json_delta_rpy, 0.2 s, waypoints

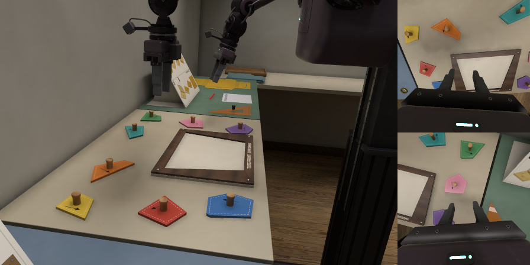R 390 -350 177, 32 11 -94, 33 -94 0, 44. L 477 105 216, 0 0 -100, -17 -99 0, 44. Base. Camera 266 876 384, 13 -93 -33, -99 -16 5

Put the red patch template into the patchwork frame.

{"right": {"position": {"x": 33.1, "y": 20.2, "z": -29.6}, "rotation": {"roll": 2.5, "pitch": -7.4, "yaw": 0.3}}, "left": {"position": {"x": -14.2, "y": 47.3, "z": -34.5}, "rotation": {"roll": 0.0, "pitch": 0.0, "yaw": 5.5}}, "base": {"forward": 0.1, "left": 0.0, "turn_left": 0.0}}
